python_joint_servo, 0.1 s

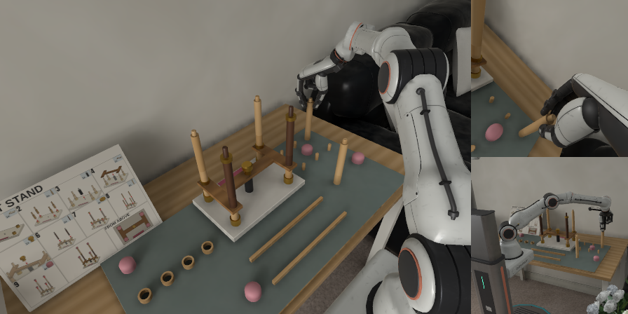R joints 46 56 48 17 71 -94, 684 -474 187, 0 -1 -100, 97 23 0, 17, tips 21 46 177, 34 83 179, 9 84 179, -14 57 94, -30 56 84. Torso joints 496. Base. Camera 84 351 781, 62 -45 -65, -65 -76 -9
arm.servo_j([0.810, 0.974, 0.845, 0.296, 1.237, -1.636])
arm.gripper.move(0.017)
arm.move_thumb(0.021, 0.046, 0.177)
arm.move_index(0.034, 0.083, 0.179)
arm.move_middle(0.009, 0.084, 0.179)
arm.move_ring(-0.014, 0.057, 0.094)
arm.move_little(-0.030, 0.056, 0.084)
torso.move(0.496)
base.move(0.000, 0.000, 0.000)

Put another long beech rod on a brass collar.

arm.gripper.move(0.000)
arm.move_thumb(0.022, 0.058, 0.174)
arm.move_index(0.033, 0.078, 0.177)
arm.move_middle(0.009, 0.082, 0.176)
arm.move_ring(-0.014, 0.057, 0.091)
arm.move_little(-0.030, 0.056, 0.082)
